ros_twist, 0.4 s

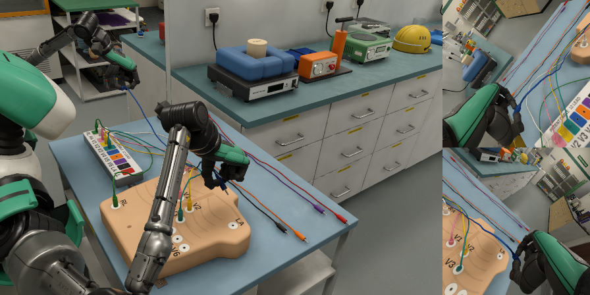R 467 -303 1037, -3 -3 -100, 100 7 -3, 1, tips 17 36 106, 18 58 108, 7 45 62, -10 43 56, -22 42 51. L 476 253 1044, -9 12 -99, -97 24 11, 1, tips 18 -35 107, 18 -57 108, 7 -45 62, -10 -43 56, -22 -41 51. Base. Camera 95 -792 1523, 51 68 -53, 82 -57 5

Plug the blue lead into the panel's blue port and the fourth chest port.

right_twist: {linear: {x: -0.098, y: 0.012, z: -0.041}, angular: {x: 0.54, y: 0.05, z: 0.06}}
right_gripper: {position: 0.000}
right_thumb: {thumb_x: 0.001, thumb_y: -0.005, thumb_z: 0.003}
right_index: {index_x: 0.000, index_y: 0.003, index_z: 0.001}
right_middle: {middle_x: 0.000, middle_y: 0.000, middle_z: 0.000}
right_ring: {ring_x: 0.000, ring_y: 0.000, ring_z: 0.000}
right_little: {little_x: 0.000, little_y: 0.000, little_z: 0.000}
left_twist: {linear: {x: -0.077, y: -0.067, z: -0.030}, angular: {x: -0.57, y: 0.17, z: -0.20}}
left_gripper: {position: 0.000}
left_thumb: {thumb_x: 0.000, thumb_y: 0.000, thumb_z: 0.000}
left_index: {index_x: 0.000, index_y: 0.000, index_z: 0.000}
left_middle: {middle_x: 0.000, middle_y: 0.000, middle_z: 0.000}
left_ring: {ring_x: 0.000, ring_y: 0.000, ring_z: 0.000}
left_little: {little_x: 0.000, little_y: 0.000, little_z: 0.000}
cmd_vel: {linear: {x: 0.000, y: 0.000}, angular: {z: 0.000}}
